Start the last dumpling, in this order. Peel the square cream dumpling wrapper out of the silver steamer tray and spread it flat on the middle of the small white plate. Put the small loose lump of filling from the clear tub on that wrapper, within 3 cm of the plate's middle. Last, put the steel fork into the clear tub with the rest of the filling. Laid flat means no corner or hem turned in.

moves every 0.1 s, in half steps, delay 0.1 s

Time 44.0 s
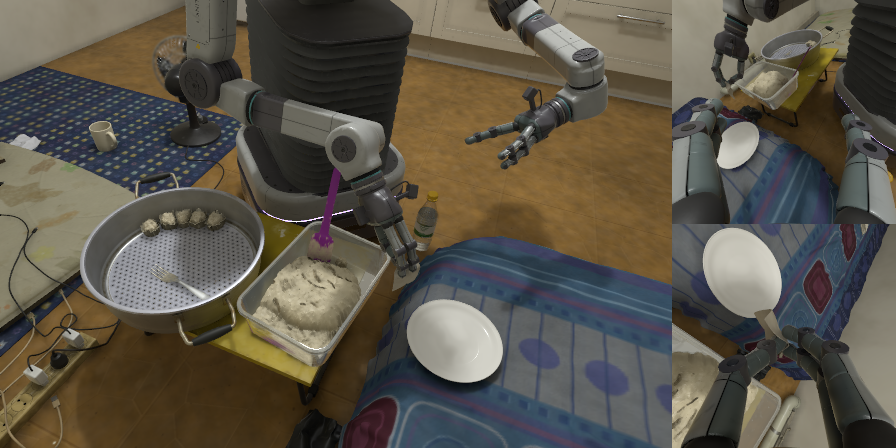C543 R545650375546572448530432433000t500494647i512506648m488505648e442606464 L590628444414541471483529594126t500575645i512426647m488426647e622584554

R591536478484476498500
R584550480487476498500
R576562482487478498500
R569570484485478496500
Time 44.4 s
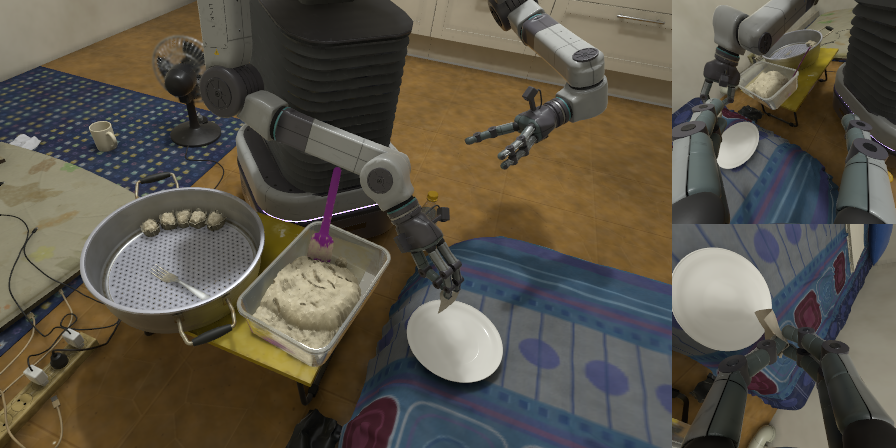C543 R565661370556566449541425448000t500494647i512506648m488505648e456605455 L590628444414541471483529594126t500575645i512426647m488426647e622584554

R557568487487480498500
R550564487490482497500
R543556489491486498500
R534546491491488498500
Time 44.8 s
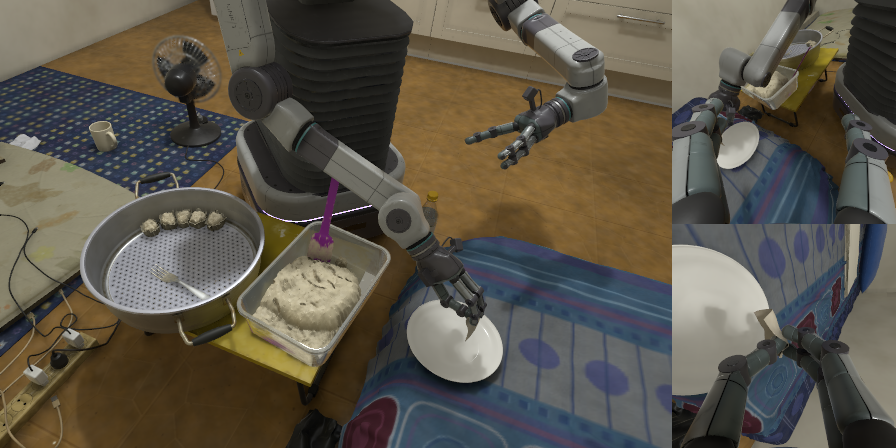C543 R577676367563560452546420461000t500494647i512506648m488505648e472602451 L590628444414541471483529594126t500575645i512426647m488426647e622584554

R525534496494490498500
R517522498496494499500
R508510499
R500500503500498500500
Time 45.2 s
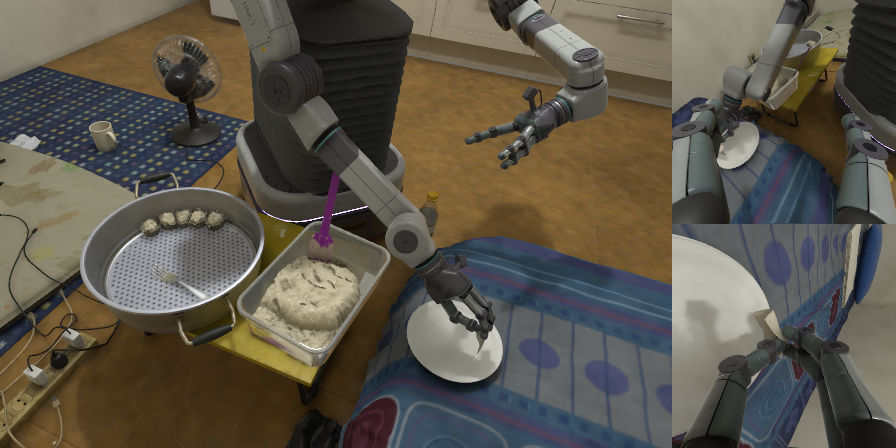C543 R581682366566558453547419466000t500494647i512506648m488505648e485597450 L590628444414541471483529594126t500575645i512426647m488426647e622584554

hold
hold
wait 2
R497498500
R492504504502500501500
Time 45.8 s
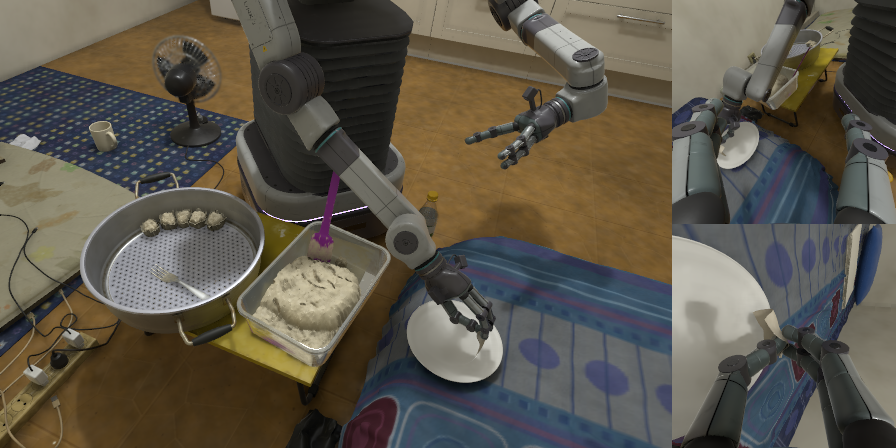C543 R581682366566558453548419466000t500494647i512506648m488505648e484597449 L590628444414541471483529594126t500575645i512426647m488426647e622584554

R488512509
R484518508502502501500
R486516509503502502500
R483512510504500505500
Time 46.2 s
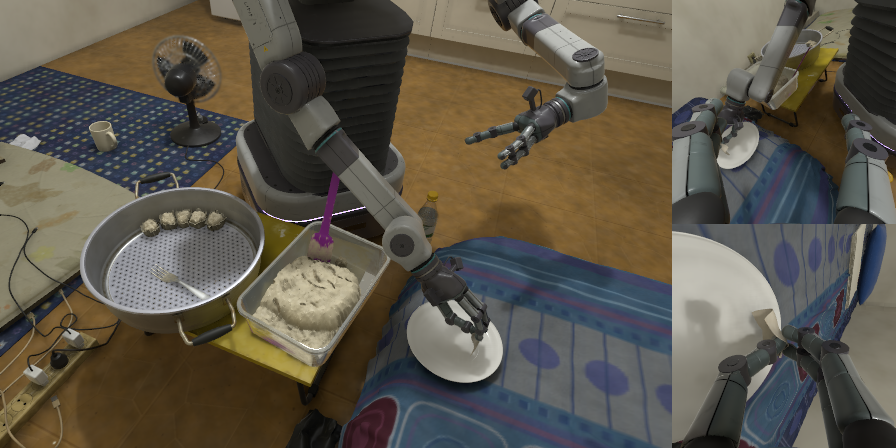C543 R579686367565560454548420465000t500494647i512506648m488505648e485597450 L590628444413541471483529594126t500575645i512426647m488426647e622584554

R480510510504500505500
R480508510505500506500
R483506512506500509500
R482508511507500510500
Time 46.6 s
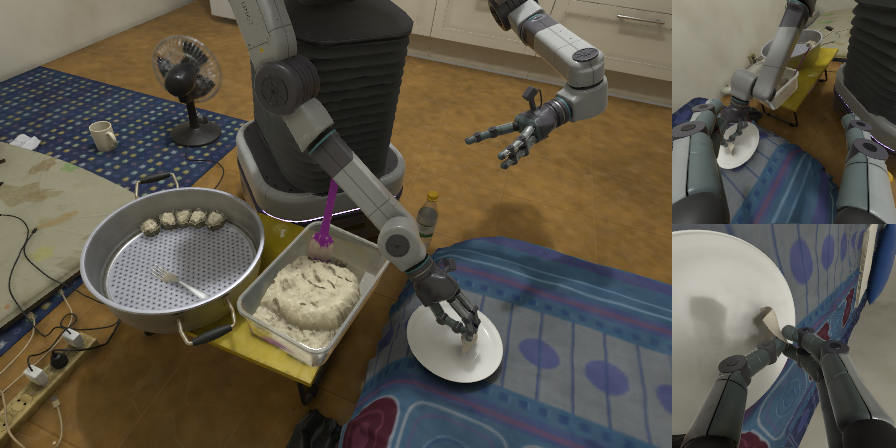C543 R575689369562565456552424462000t500494647i512506648m488505648e479599449 L590628444414541471483529594126t500575645i512426647m488426647e622584554

R481510516509500512500
R482512514509500512500e482496474
R483512512509500512500e489494474
R482512511509500514500e496492475
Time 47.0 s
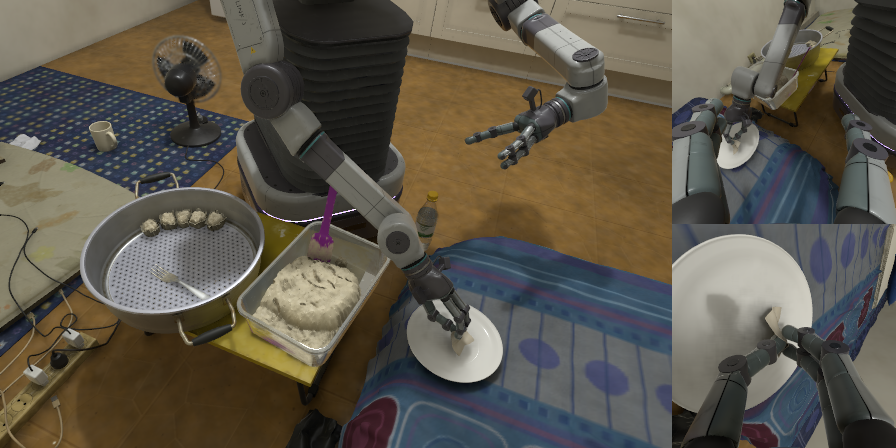C543 R571692372556572460558431457000t500494647i512506648m488505648e473599444 L590628444413541471483529594126t500575645i512426647m488426647e622584554

R486512512509500514500
R492504507507500508500
R495500504
hold
